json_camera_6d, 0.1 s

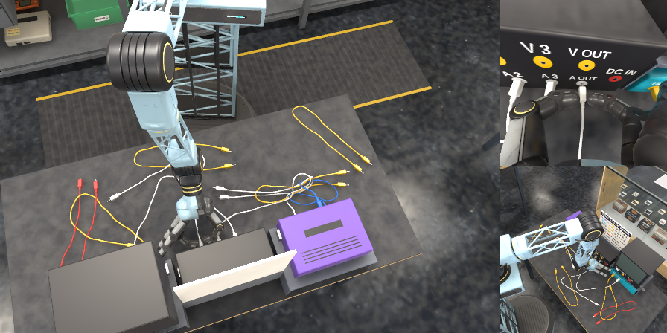R -157 250 1344, 11 95 28, -95 18 -24, 10, tips 0 -18 156, 30 126 155, 0 15 160, -30 124 158. Base. Camera 1374, 6 -41 -91
{"arm": {"position": [-0.157, 0.250, 1.344], "rotation": [0.281, 0.238, -0.930, -0.953, 0.179, -0.243], "gripper": 0.010, "thumb": [0.000, -0.018, 0.156], "index": [0.030, 0.126, 0.155], "middle": [0.000, 0.015, 0.160], "ring": [-0.030, 0.124, 0.158]}, "base": [0.000, 0.000, 0.000]}

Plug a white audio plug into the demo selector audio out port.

{"arm": {"position": [-0.161, 0.241, 1.351], "rotation": [0.273, 0.205, -0.940, -0.955, 0.172, -0.240], "gripper": 0.014, "thumb": [0.000, -0.022, 0.157], "index": [0.030, 0.126, 0.155], "middle": [0.000, 0.015, 0.160], "ring": [-0.030, 0.125, 0.157]}, "base": [0.000, 0.000, -0.001]}
